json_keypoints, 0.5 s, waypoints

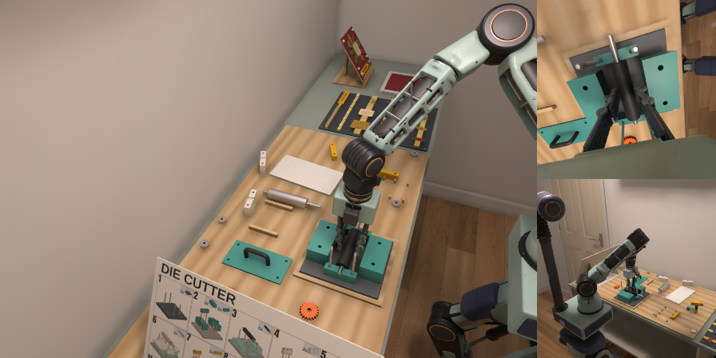R 447 44 888, 0 0 -100, -100 -1 0, 31. Base. Camera 338 681 1657, 35 -67 -65, -90 -43 -4
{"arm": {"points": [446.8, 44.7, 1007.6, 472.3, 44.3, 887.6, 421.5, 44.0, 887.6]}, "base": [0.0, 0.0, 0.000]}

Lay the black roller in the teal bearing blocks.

{"arm": {"points": [446.9, 44.7, 1006.6, 479.9, 44.3, 886.6, 414.2, 43.9, 886.5]}, "base": [0.0, -0.1, 0.000]}
